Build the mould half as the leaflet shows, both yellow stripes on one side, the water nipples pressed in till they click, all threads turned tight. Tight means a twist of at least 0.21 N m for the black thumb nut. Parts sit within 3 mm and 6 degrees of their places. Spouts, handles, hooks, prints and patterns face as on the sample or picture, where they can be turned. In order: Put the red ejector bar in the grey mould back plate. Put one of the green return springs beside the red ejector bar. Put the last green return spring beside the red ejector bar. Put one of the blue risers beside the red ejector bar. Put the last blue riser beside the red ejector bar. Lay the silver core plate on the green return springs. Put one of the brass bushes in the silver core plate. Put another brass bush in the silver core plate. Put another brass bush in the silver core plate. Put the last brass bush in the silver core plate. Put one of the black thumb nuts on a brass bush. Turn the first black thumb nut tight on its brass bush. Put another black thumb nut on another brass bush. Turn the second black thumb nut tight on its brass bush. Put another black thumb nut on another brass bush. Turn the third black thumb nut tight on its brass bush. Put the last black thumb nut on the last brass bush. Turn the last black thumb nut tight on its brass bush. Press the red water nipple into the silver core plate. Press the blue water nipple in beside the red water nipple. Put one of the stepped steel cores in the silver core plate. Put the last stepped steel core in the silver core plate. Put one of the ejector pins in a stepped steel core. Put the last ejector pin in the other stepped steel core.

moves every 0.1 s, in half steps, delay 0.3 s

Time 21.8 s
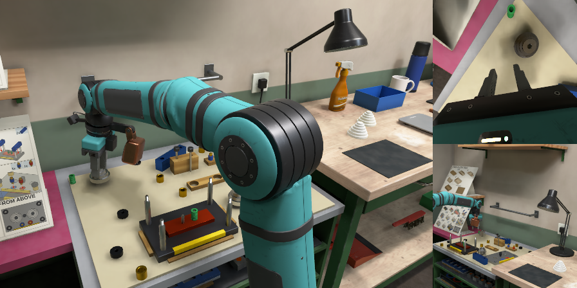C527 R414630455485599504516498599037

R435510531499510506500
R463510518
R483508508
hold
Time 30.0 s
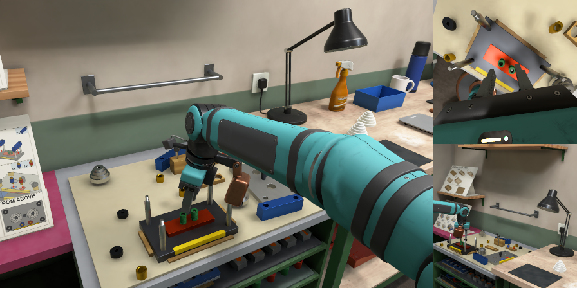C527 R490624416482598505520499598042

R621466539502466486500
R627484539502464486500
R629498540501462487500
R631510541500462487500
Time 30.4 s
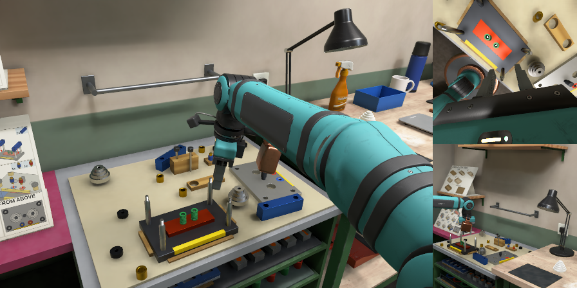C527 R510613422487599503501497600042

R625530540500464487500
R617550537500468487500
R600572531501472489500
R583584525500476491500
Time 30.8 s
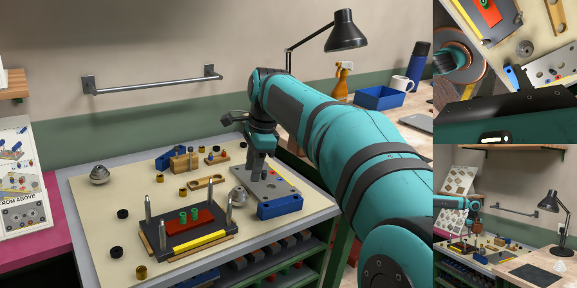C527 R532614430494600501478497597042

R560578517499482493500
R540562510500488496500
R522540504
R513522501501498498500
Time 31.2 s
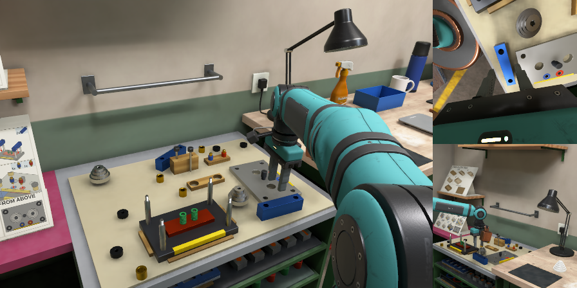C527 R548628435498600500463500593042

hold
hold
hold
R501510498
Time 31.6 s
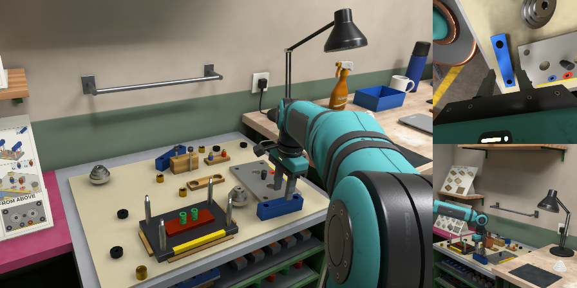C527 R551633436499600500460500592042

R501524498
R501542498
R499550497
R499544497
R499532497
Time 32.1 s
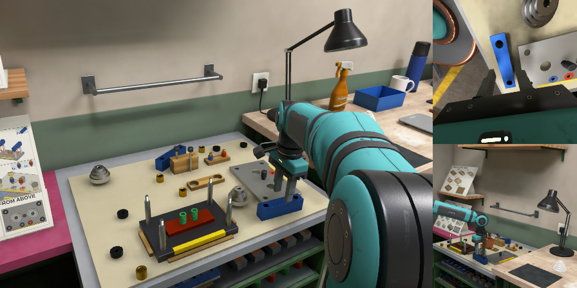C527 R551636436500600500460500592042

R501516498
hold
hold
R501498498500498500460
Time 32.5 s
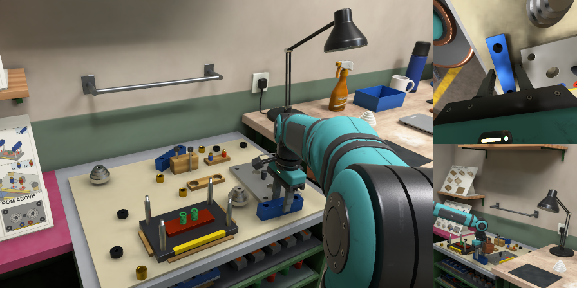C527 R551644436500600500460500592042

R501498498500498500460
R501498498500500500460
hold
R499498497
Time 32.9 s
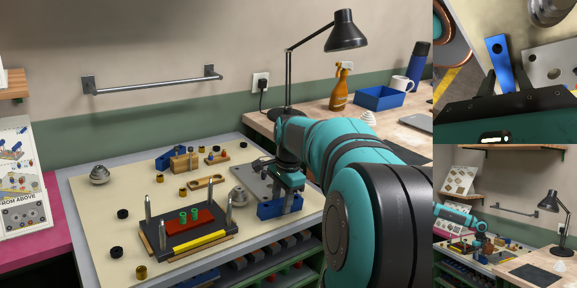C527 R551644436500600500460500591042

hold
R499498497500500500470
hold
hold
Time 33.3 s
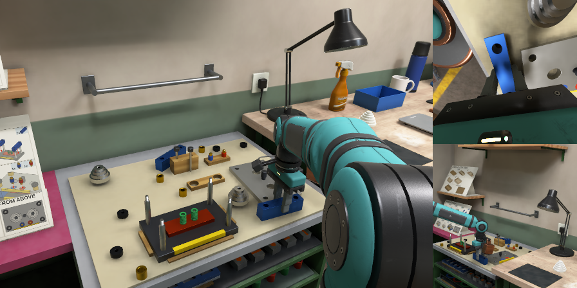C527 R551644436500600500460500592030

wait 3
R501482498
R497464496500492500500
R479434493500466500500
R457410489502436501500
R435396483502416501500
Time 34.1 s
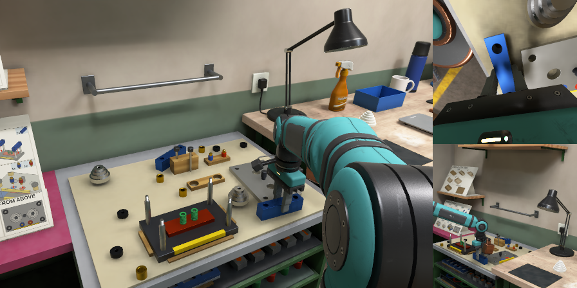C527 R551642436500600499459500591030

R423394482502408501500
R413404479500408500500
R403412477500410500500
R393426474499408502500
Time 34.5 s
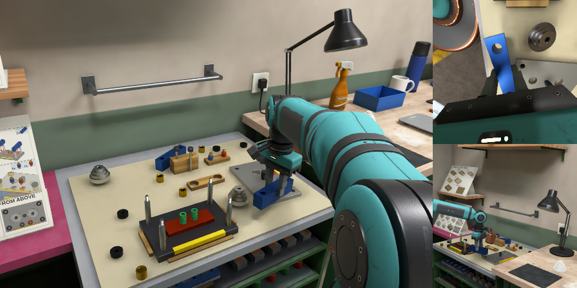C527 R541626434500600500423500563030

R389440473499406502500
R396468476499404502500
R408494479499404502500
R431512483499418502500
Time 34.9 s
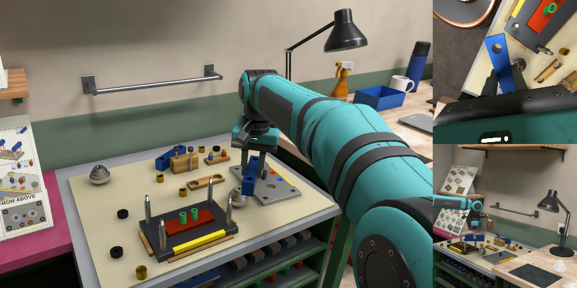C527 R522612430501600500401501510030

R452520489499438502500
R475516493499462502500
R488510497499480502500
hold
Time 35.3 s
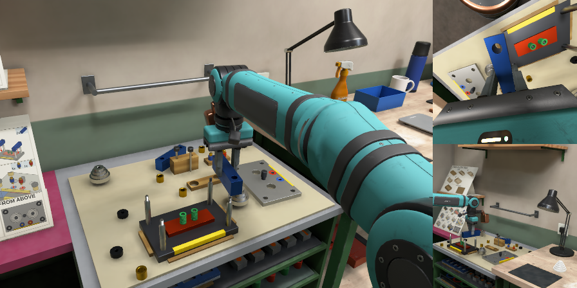C527 R508613427501600500409501459030

R499498497
hold
hold
R501498498
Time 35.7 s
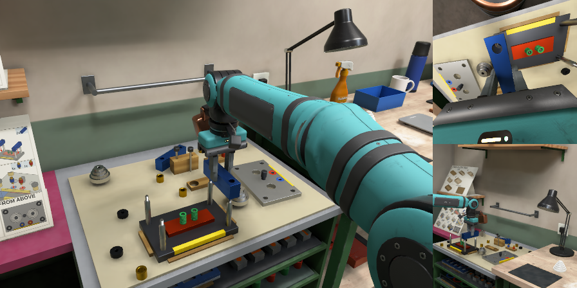C527 R507615427500600500413500451030

R500502500
R500506500
R500508500
R501508498
R501508498
R501508498
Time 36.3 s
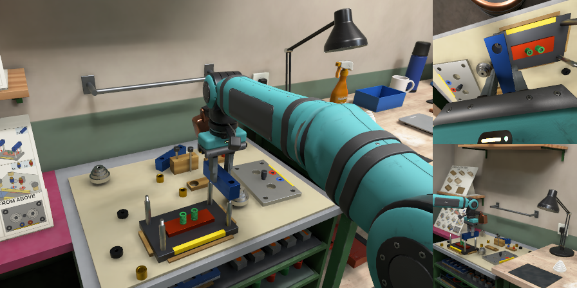C527 R507616427500600499413500451030

R501510498
R501510498
R501510498
R501508498
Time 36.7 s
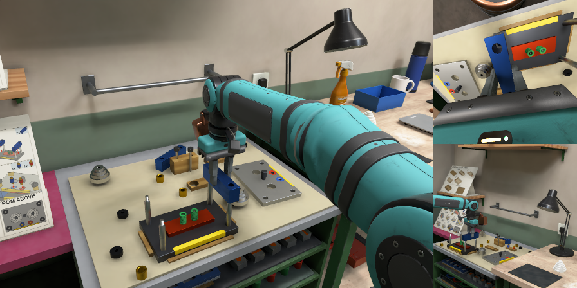C527 R507619427500600500413500451030

R501508498
R501508498
R501508498
hold
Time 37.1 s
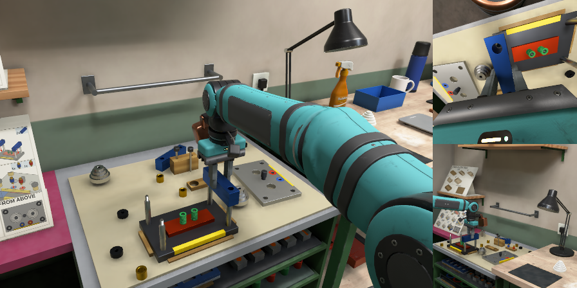C527 R507621427500600499413500451030

R501500498
hold
hold
hold
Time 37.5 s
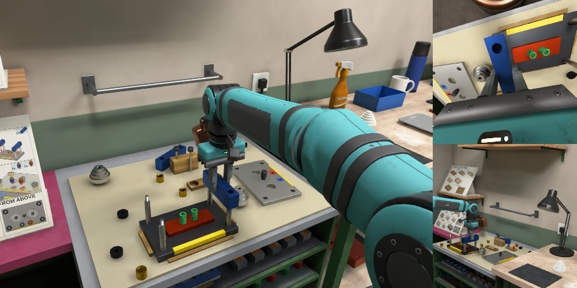C527 R507623427500600499413500451030

R501508498
R501520498
R501534498
R501538498
R501542498502498501500
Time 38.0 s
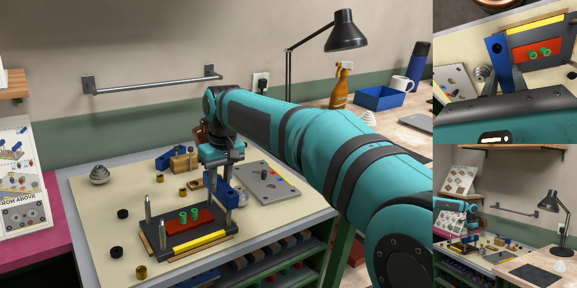C527 R507625427500600500413500451030

R501544498
R501540498
R501536498
R501524498
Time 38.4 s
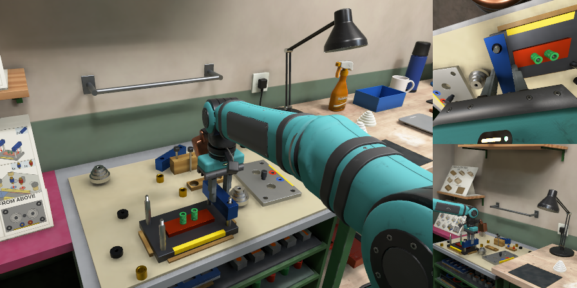C527 R507633427500600500413500451030

R501516498500500500510
R501506498
hold
hold
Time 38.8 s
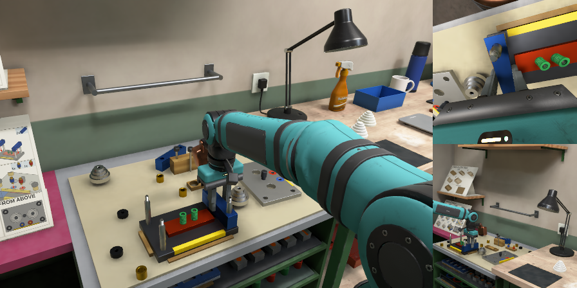C527 R507639427500600500413500451038

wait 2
R501482498
R500460500500500500503
R498426508500494500500
R493404521500484500500
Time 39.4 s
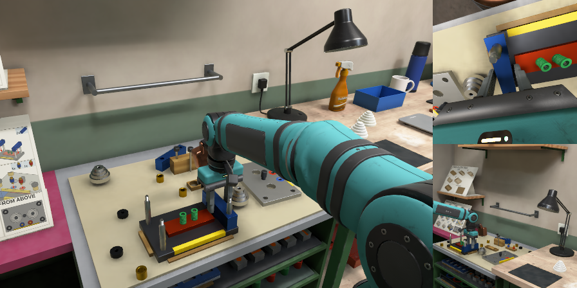C527 R507639427500600500413500451040

R478404552501464503500
R465422581501444503500
R451454605503428504500
R442480614504420502500
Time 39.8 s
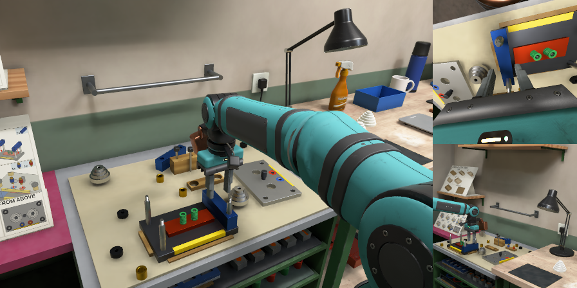C527 R505624431499600500418500443043

R439496617505416503500
R438502619505416503500
R438504619507416503500
R438504619508418502500
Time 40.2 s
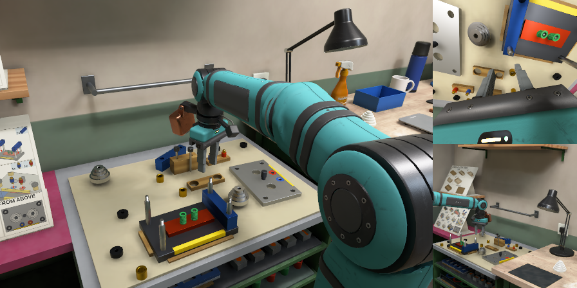C527 R495619451498600501454500411043

R437502616508418502500
R437502616508418502500
R437504616509416500500
R438510614509414500500
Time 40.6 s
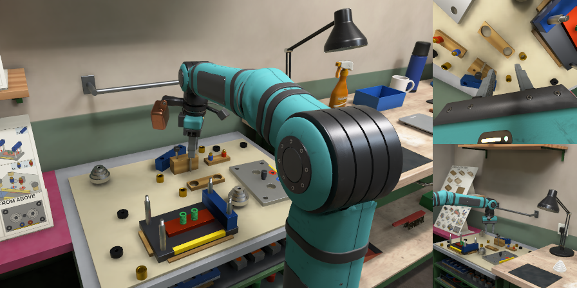C527 R484620473495600503504504400043

R438528606509410500500
R443546590509410500500
R457558559507424499500
R472554531506442501500
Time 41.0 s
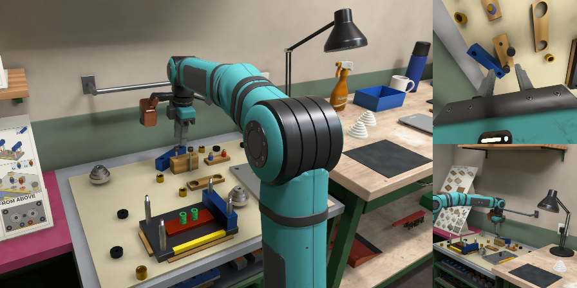C527 R472622494493600505555508417043

R487538509504466502500
R495520502502482501500
R498508499
hold
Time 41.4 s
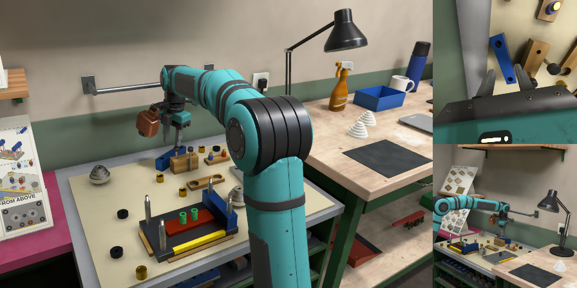C527 R466632502491599505583510445043

hold
hold
R500508496
R500522496
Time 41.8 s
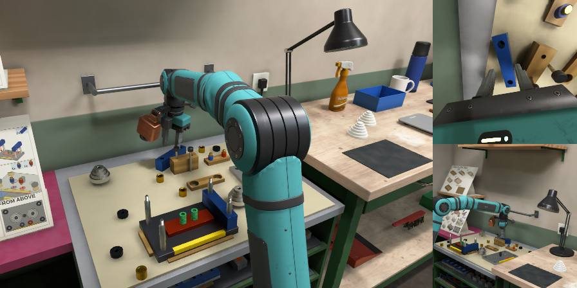C527 R466633502491599505585510448043

R502540496
R501548498
R501544498
R499530497
R499514497
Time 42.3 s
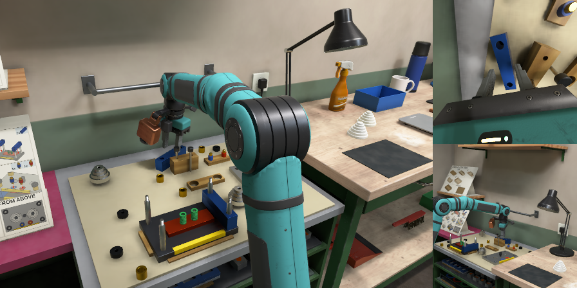C527 R466638502491599505584510448043

hold
R501498498
R501496498500502500460
R501496498500502500460
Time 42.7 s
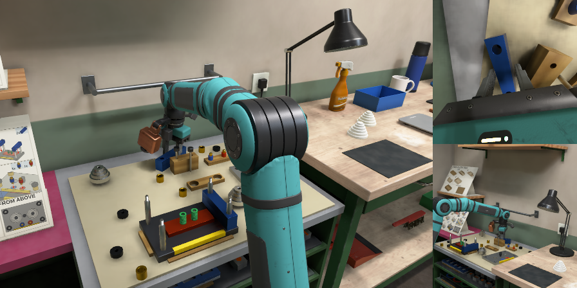C527 R466644502491599505584510447043

R501498498500500500467
hold
hold
R499500497502500501500
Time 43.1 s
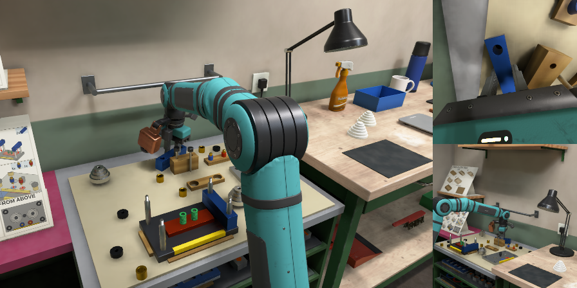C527 R466644502491599505584510447030

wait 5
R499482497
R496462494
R485430475501506498500
R475406455497514496500
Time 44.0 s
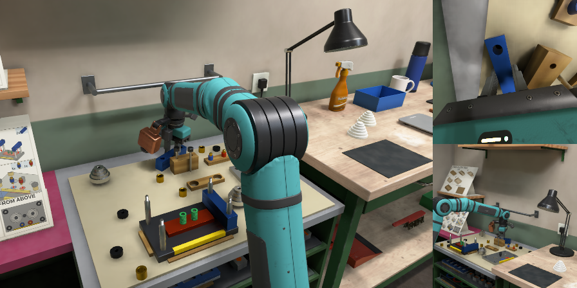C527 R466644502491599505584510447030

R466390436495526496500
R468390421495536496500
R473402406495550497500
R480414391494564499500
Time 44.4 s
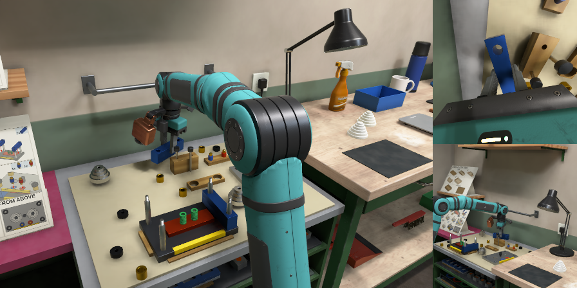C527 R462630496493600505580508440030

R485430381493576501500
R492442375495584502500
R495448370496588500500
R497450369496590500500
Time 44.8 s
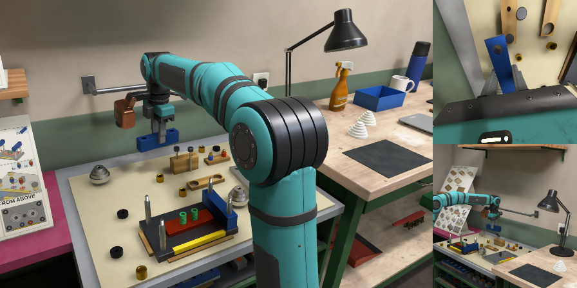C527 R458615478496600503553505415030

R496452366494592499500
R498458367494592499500
R505470366496590500500
R514486365496586498500
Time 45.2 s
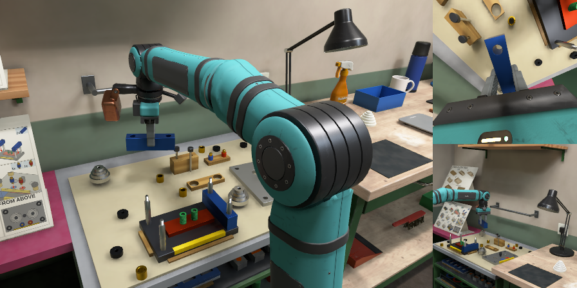C527 R457606454497600502499502400030

R524508368496580498500
R532526374498574499500
R536540380498566499500
R539544388499560497500
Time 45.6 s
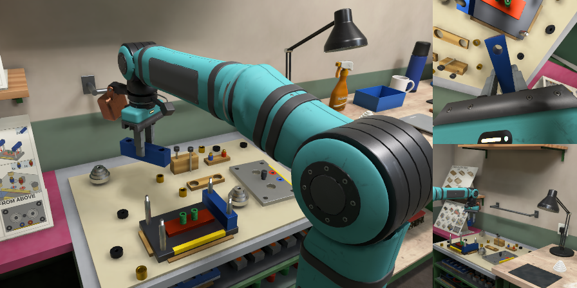C527 R459604430499600500447500415030

R535540406499550497500
R528530429501538498500
R518516456500522500500
R509506476500512500500
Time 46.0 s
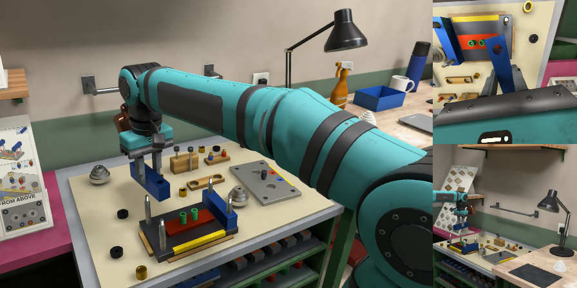C527 R465612410500600500419500442030

hold
R502498496
hold
hold
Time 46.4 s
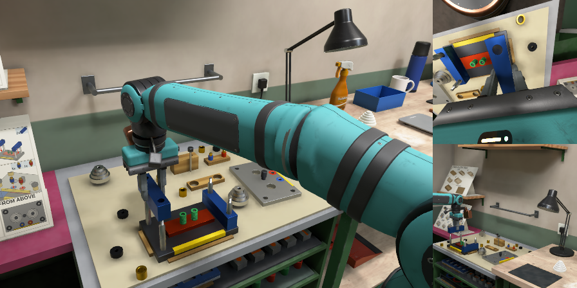C527 R467615405500600500413500451030

hold
R501496498
R502500496
R502504496499500502500
R503506499
R503508499
R501508498
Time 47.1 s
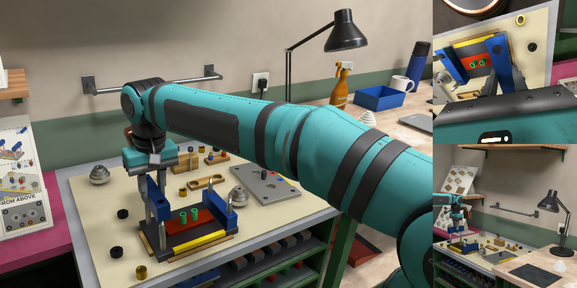C527 R468616404500600500413500451030

R501508498
R501506498
R501508498
R501508498
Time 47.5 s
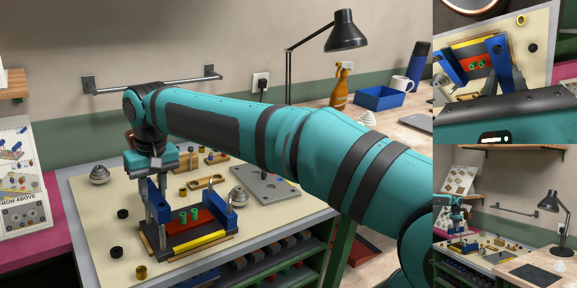C527 R468618404499600500413499451030

R501508498
R503508499
R503508499
R503506499
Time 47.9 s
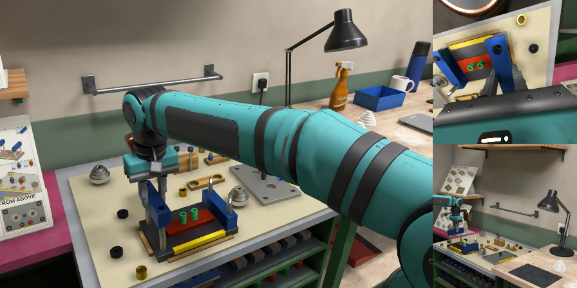C527 R468620404499600500413499451030

R500506500
R501504498
R501504498
hold
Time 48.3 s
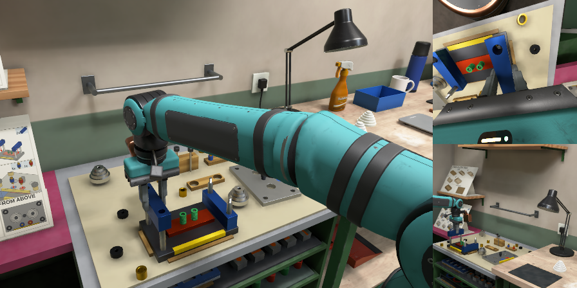C527 R468622404499600500413499451030

hold
hold
R501506498
R501520498
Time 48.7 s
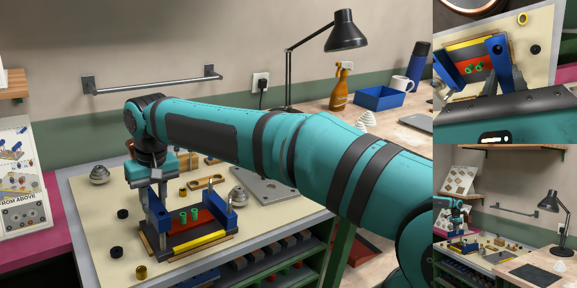C527 R468623404499600500413499451030

R501534498
R501540498
R503542499
R503542499
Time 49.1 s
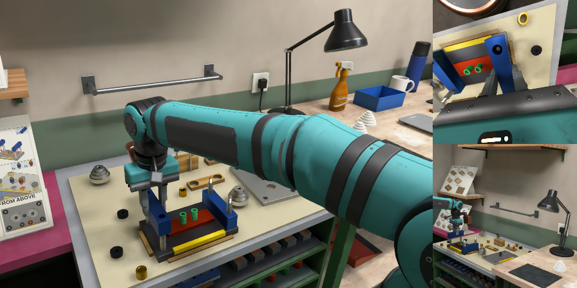C527 R468627404499600500413499451030

R502540501
R501536498
R501524498
R501516498500500500510
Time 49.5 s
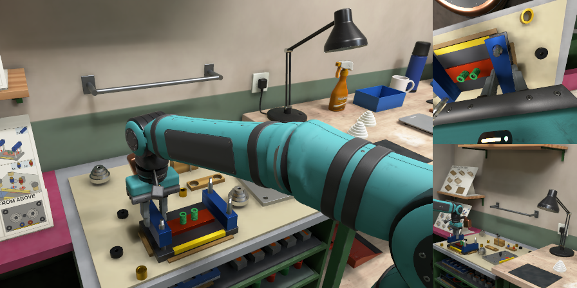C527 R468635404499600500413499451030

hold
hold
hold
hold
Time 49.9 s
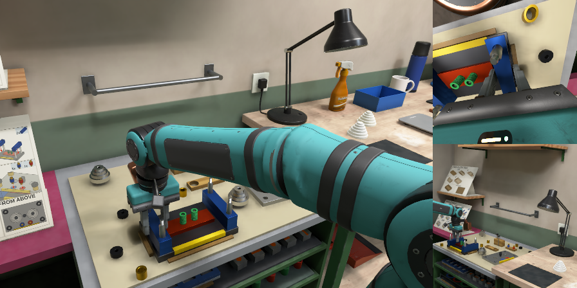C527 R468639404499600500413499451040

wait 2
R501482498
R504464502
R518438513500492500500
R537422530501484498500
R557414549501474498500
R571416562500466500500
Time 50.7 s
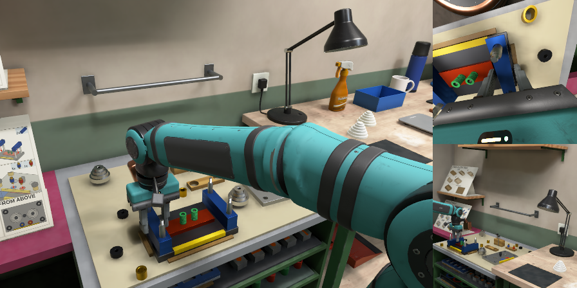C527 R468636405499600500413499451040

R580424570500462500500
R584432575500458500500
R589448579501456498500
R593464581501456498500
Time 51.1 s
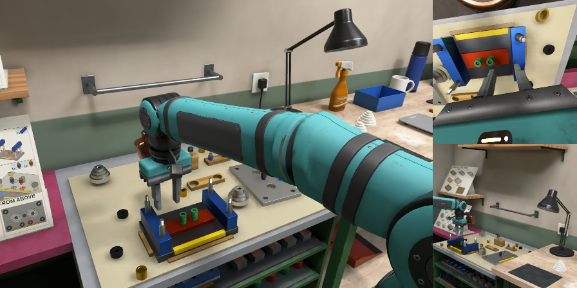C527 R478621414500600500423499437040

R594480583501456498500
R595492584501454498500
R595498584501454498500
R595502584501454498500
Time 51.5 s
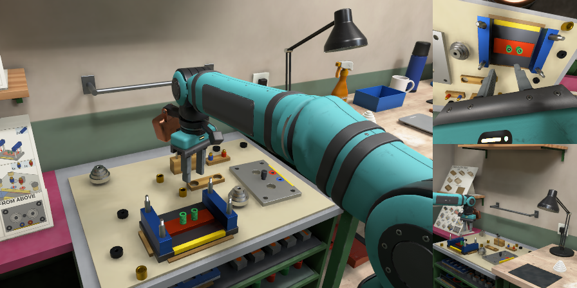C527 R494612428500600500442499418040

R595500584501454498500
R595502584500454500500
R595506584500454500500
R594516583501456498500
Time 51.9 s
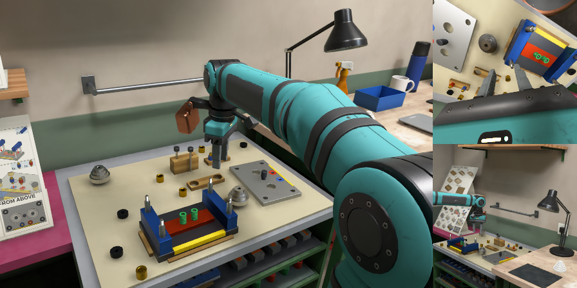C527 R511612443500600500468500405040

R591532580503456499500
R584552575501458498500
R575570566501464498500
R564578556501470498500
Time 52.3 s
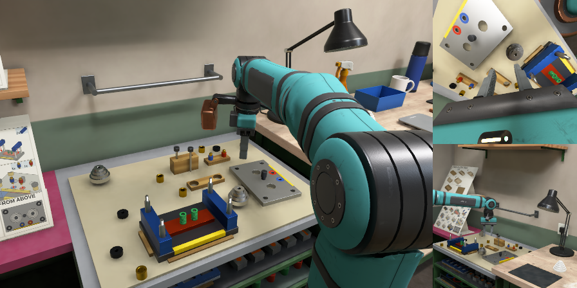C527 R528614459500600499496499400040

R547570542503476499500
R533554529501484498500
R520532514501490498500
R510516507
